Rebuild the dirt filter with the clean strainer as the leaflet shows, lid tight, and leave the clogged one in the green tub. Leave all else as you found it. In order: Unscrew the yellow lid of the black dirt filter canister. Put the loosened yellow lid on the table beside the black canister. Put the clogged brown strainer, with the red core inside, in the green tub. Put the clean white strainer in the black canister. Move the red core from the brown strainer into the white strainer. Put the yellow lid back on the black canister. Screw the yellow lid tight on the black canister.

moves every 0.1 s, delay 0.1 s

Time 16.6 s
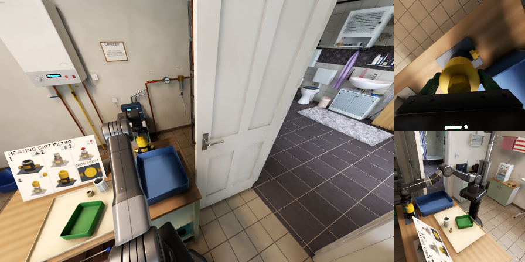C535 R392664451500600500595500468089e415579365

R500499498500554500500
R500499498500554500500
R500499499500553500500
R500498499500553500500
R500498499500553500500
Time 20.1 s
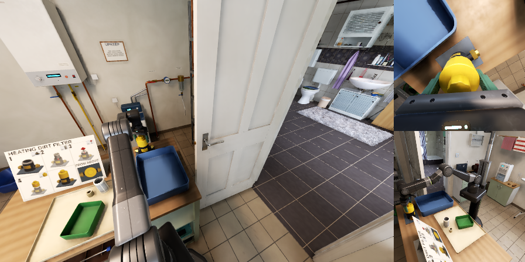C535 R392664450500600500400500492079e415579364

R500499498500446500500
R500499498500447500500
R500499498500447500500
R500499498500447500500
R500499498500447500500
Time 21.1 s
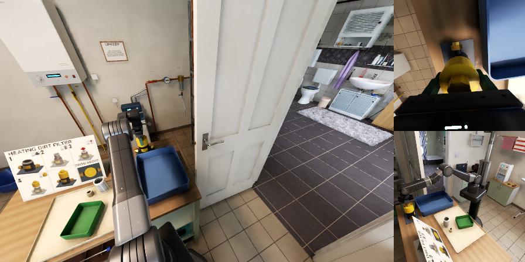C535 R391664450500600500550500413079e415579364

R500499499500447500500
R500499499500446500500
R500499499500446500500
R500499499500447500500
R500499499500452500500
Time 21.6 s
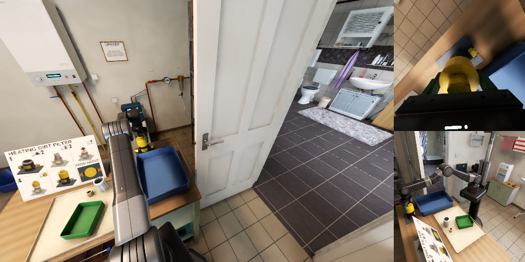C535 R391664450500600500600500496079e415579364

R500499499500471500500
hold
hold
R500499499500500500514
R500499499500500500509
hold
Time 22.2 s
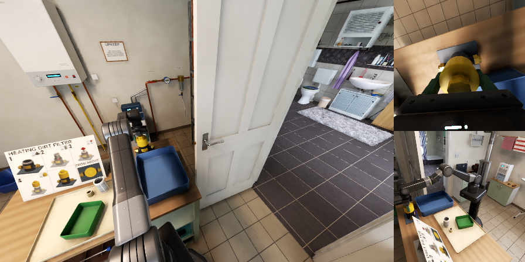C535 R392664450500600499598500522079e415579364

hold
hold
R500499498500514500500
R500499498501536500500
R500499498501549500500
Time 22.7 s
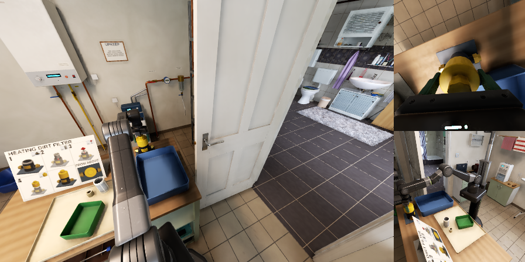C535 R392664450500600500600500496088e415579364

R500498499500553500500
R500499499500553500500
R500499499500553500500
R500499498500553500500
R501499498500554500500
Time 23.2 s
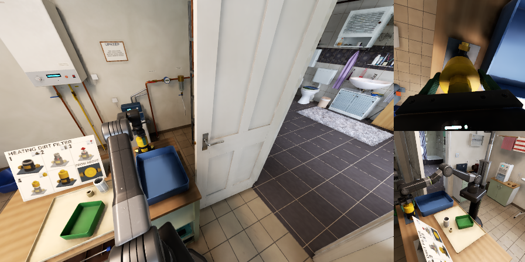C535 R391664450500600500551500414088e415579364

R500499499500554500500
R500498499500553500500
R500499498500553500500
R500499498500553500500
R500499499500553500500
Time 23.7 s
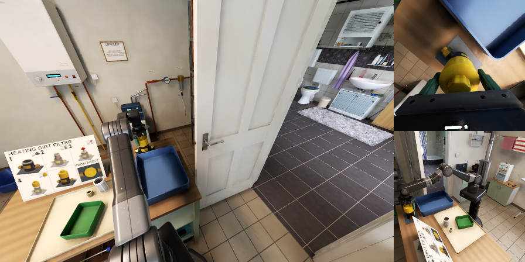C535 R392664450500600500455500411088e415579364

R500499499500553500500
R500499499500554500500
R500499498500554500500
R500499498500553500500
R500499499500553500500
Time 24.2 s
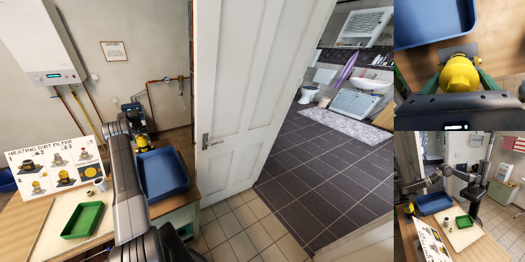C535 R391664450500600500400500491088e415579364

R500499499501553500500
R501499499501553500500
R500498498500553500500
R500499498500553500500
R500499499500540500500
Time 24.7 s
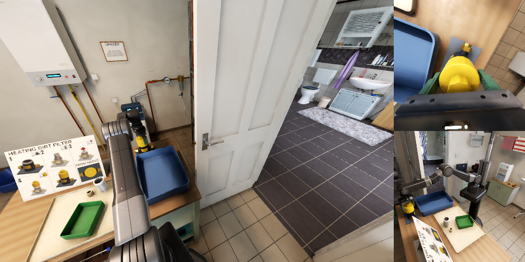C535 R392664450500600500439501579088e415579364

R500499499500518500500
hold
R500499498501500500478
hold
hold
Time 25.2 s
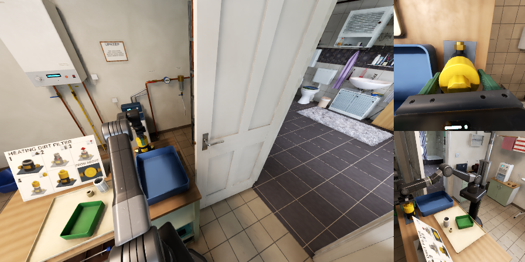C535 R392664450500600500452500588088e415579364

hold
hold
hold
hold
R500499499500486500500
R500499499500464500500
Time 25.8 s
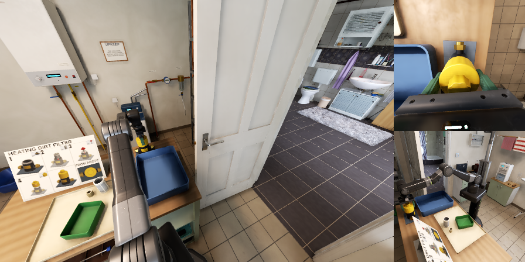C535 R391664450500600500445500584080e415579364

R500499499500451500500
R500499499500447500500
R500499499499447500500
R500499499499447500500
R500499499500446500500
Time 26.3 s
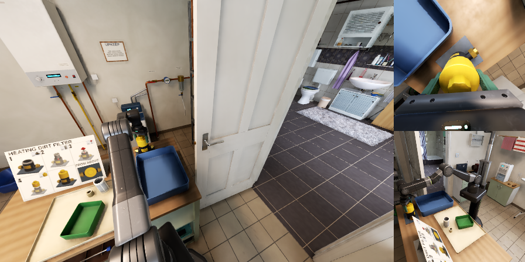C535 R391664450500600500400500502080e415579364

R500499499500446500500
R500499499500447500500
R500499499500447499500
R500499499500447499500
R500499499500447499500
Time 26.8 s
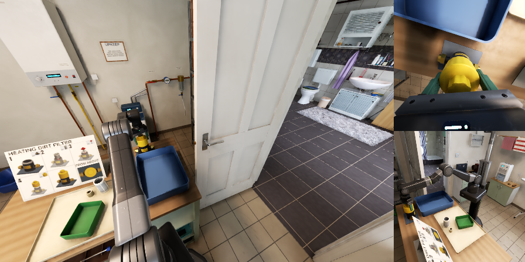C535 R391663450500600500445500417080e415579364

R500499499500446499500
R500499499500446499500
R500499499500447500500
R500499499500447500500
R500499498500447500500
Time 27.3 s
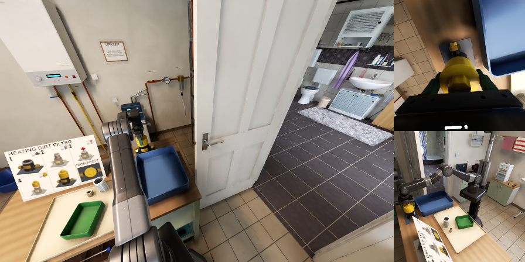C535 R392663450500600500541500409080e415579364

R500499498501447500500
R500499498501446500500
R500499498500446500500
R500499498500447500500
R500499498501447500500
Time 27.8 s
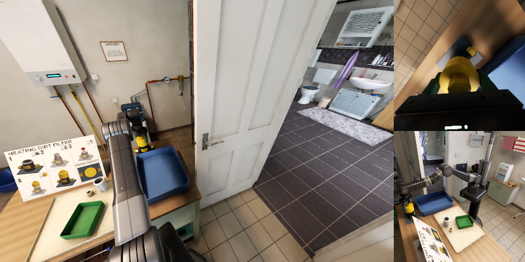C535 R392663450500600499599500486080e415579364

R500499498500461500500
R500499498500482500500
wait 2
R500499498500500500514
R500499498500500500509
hold
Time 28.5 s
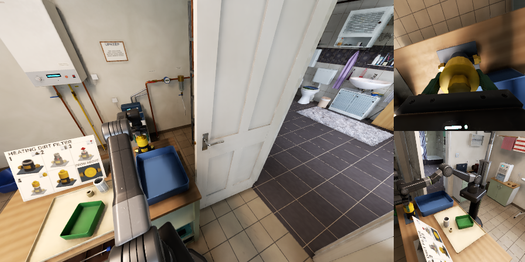C535 R392663450500600500598500522080e415579364

hold
R500499499501506500500
R500499499501525500500
R500499499500544500500
R500499499500552500500
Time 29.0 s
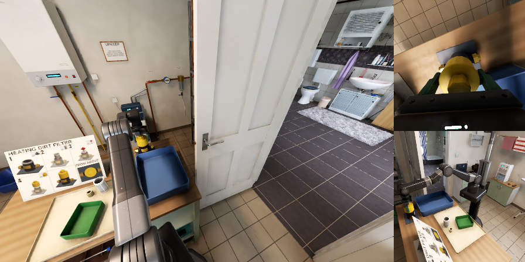C535 R392663450500600500600500497089e415579364

R500499499500553500500
R500498498500553500500
R500499498500553500500
R500499499500553500500
R500499499500553500500
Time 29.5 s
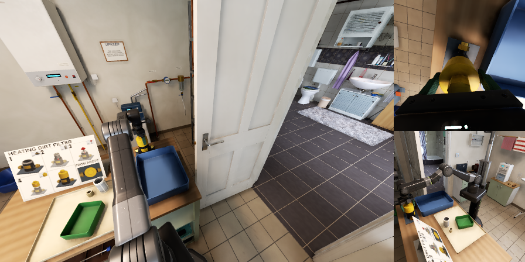C535 R391663450500600500551500414089e415579364

R500499498501554500500
R500499498501554500500
R500498499500553500500
R501499499500553500500
R500500499500553500500
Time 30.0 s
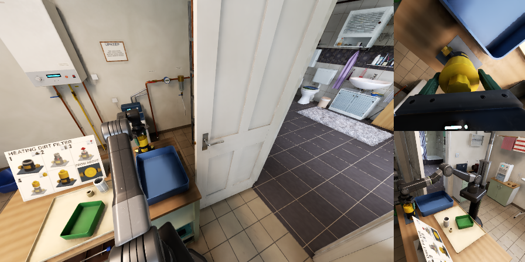C535 R392663450500600500455500411089e415578364

R500499498500553500500
R500499498500553500500
R500498499500554500500
R500498499500554500500
R500499499500553500500
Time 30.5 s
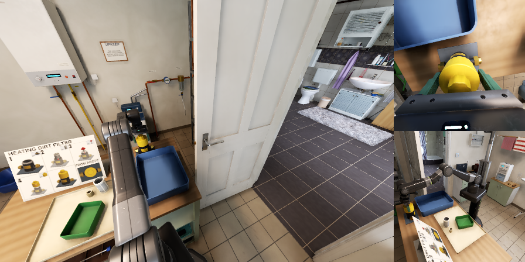C535 R391663450500600500400500491089e415579364

R500499498501553500500
R500499498501553500500
R500499498500553501500
R500499499500548501500
R501499499500529500500
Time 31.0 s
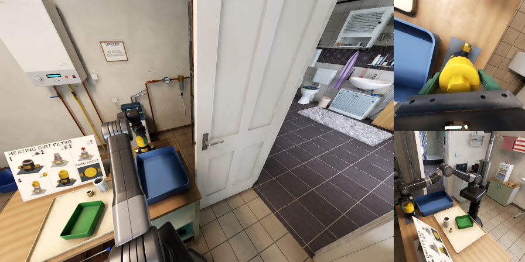C535 R392663450500600500438500579089e415579364

R500499499
hold
R500499499500500500478
hold
hold
R500499498
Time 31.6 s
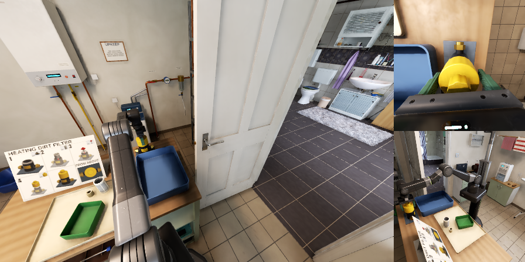C535 R392663450500600500452500588089e415579364

hold
hold
R500499499501495500500
R500498499501475500500
R500498499500456500500
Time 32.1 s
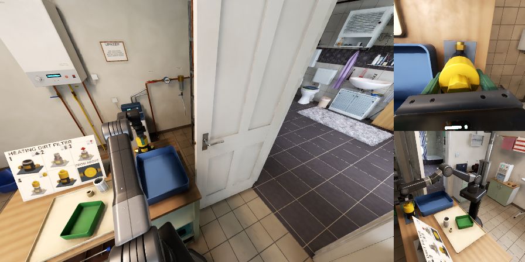C535 R392663450500600500446500584080e415579364

R500497498500448500500
R500496498500447500500
R500496498500447500500
R500496498500447500500
R500495498500447500500
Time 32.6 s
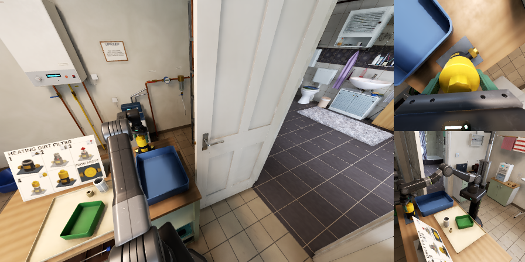C535 R392663450500600500400500502080e415578364

R500495498500447500500
R500495498500446500500
R500495498500446500500
R500495498500447500500
R500495498500447500500
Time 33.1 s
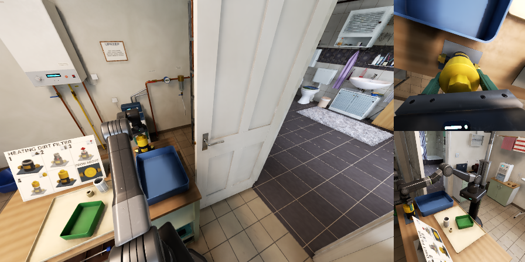C535 R392663450500600500445500417080e415578363

R500495498500447500500
R500495498500447500500
R500495498500446500500
R500495498500446500500
R500495498500447500500
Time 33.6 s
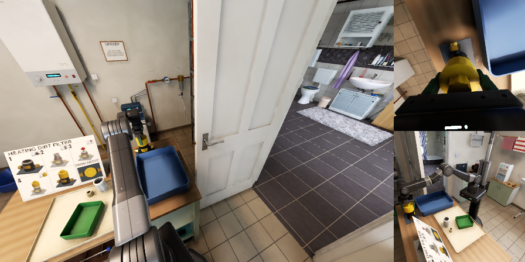C535 R392663450500600500541500409080e415578363

R500495498500447500500
R500495499500447500500
R500495499500447500500
R500495499500446500500
R500495499500451499500
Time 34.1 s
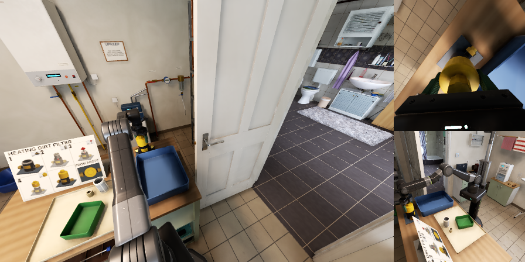C535 R392663450500600500599500486080e416578364

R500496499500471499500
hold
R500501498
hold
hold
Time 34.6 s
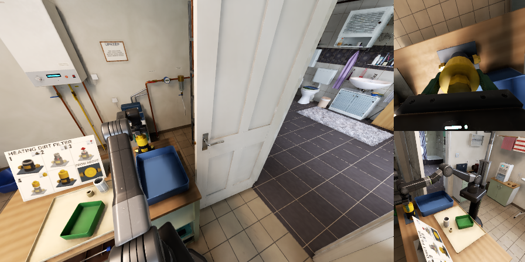C535 R391662450500600500598500521080e415579364

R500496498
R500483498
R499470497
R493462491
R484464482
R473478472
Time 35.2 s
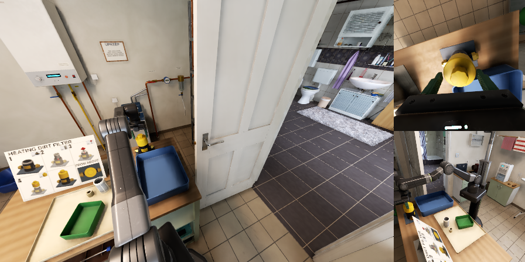C535 R389649448500600500598500521081e414570360

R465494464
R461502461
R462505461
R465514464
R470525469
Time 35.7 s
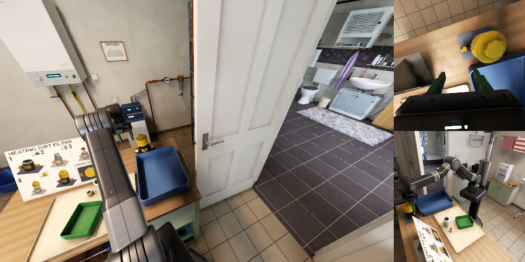C535 R370648430501600500598499521067e405561348

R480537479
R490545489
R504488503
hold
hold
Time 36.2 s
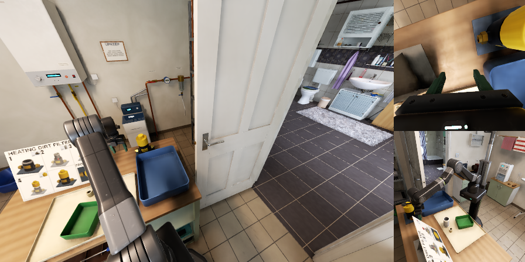C535 R364655424500600500598500521067e403561346

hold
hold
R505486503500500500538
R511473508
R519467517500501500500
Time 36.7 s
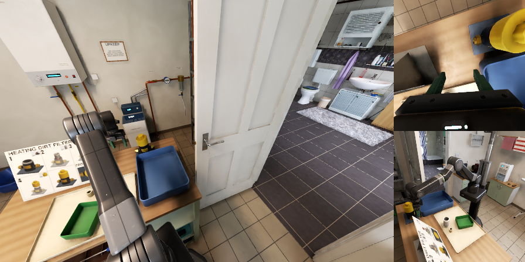C535 R365651425501600500598499521067e405560347

R526469524500503500500
R533480531500505500500
R536491534500506500500
R536498534500506500500
R533500531501506500500
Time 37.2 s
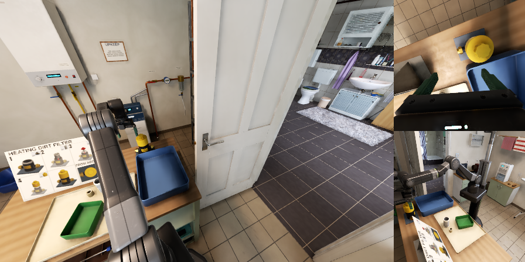C535 R381640441500600500599500513105e413565356

R526501524501505500500
R518500516500504500500
R509499507
hold
hold
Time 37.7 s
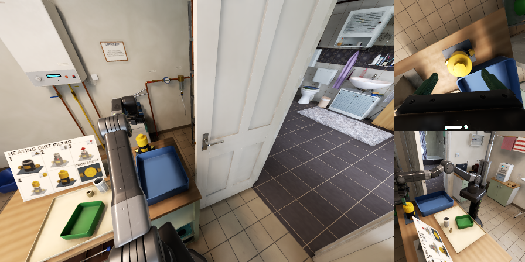C535 R391641450500600500600500506105e416572361

hold
hold
R500515499
R500530499
R500540499
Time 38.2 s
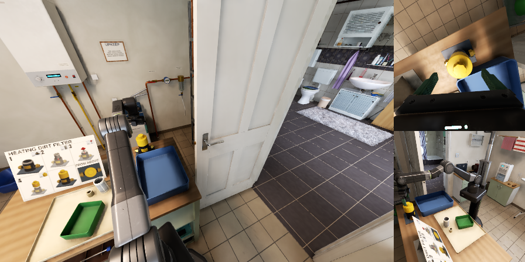C535 R391647451500600500600500507105e416574362

R500540499
R501534498
R501523498
R500511498
hold
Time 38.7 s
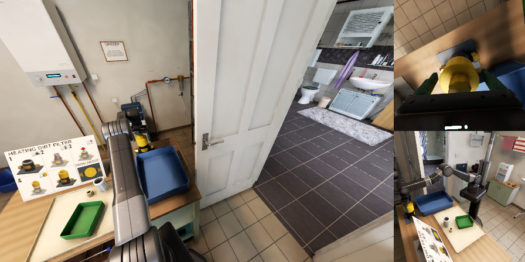C535 R391663450500600500600500507105e415579364

hold
R500498499500500500462
hold
hold
hold
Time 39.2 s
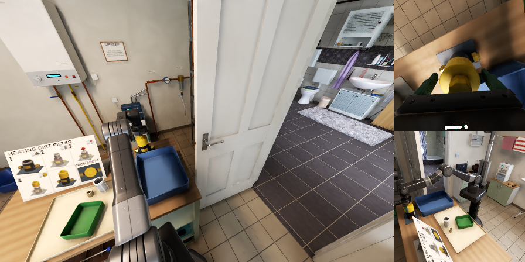C535 R391663451500600500600500507095e415579364

hold
hold
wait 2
R500484499
R499468497
R493450492
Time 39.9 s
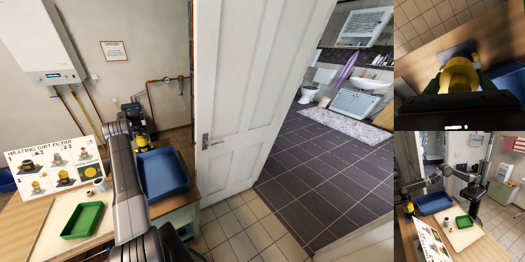C535 R392660449501600498600499507079e416577362

R486438485
R475459473
R466501465
R460514461
R460509460
